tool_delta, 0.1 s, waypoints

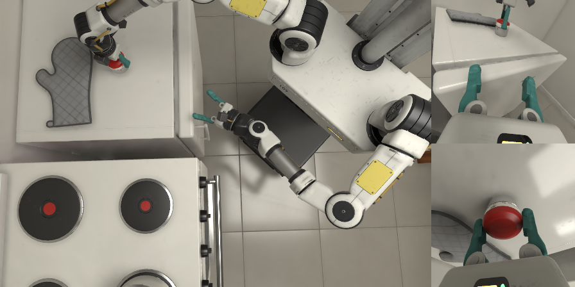R -324 898 383, 0 100 0, 95 0 -31, 62. L -44 915 239, -85 18 50, 51 0 86, 72. Camera 1796, -1 99 13, 100 1 0

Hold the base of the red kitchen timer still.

R500501500500500500510 L500500501500500500501
